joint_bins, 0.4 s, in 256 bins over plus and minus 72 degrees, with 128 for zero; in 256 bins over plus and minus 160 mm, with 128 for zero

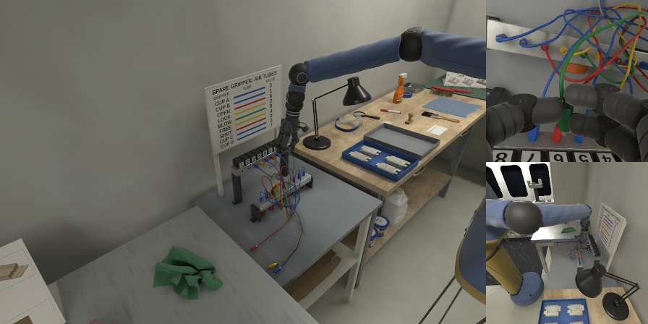R joints 91 34 -104 83 -69 7 46, 885 -206 247, 4 17 -98, -6 98 17, 1, tips 0 -14 159, 15 6 161, -15 12 161. Torso joints 941. Base. Camera 176 684 941, 63 -55 -54, -69 -72 -7

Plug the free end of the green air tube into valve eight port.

124 130 127 118 132 129 130 0 128 128 128 128 128 128 128 128 128 129 128 128 128
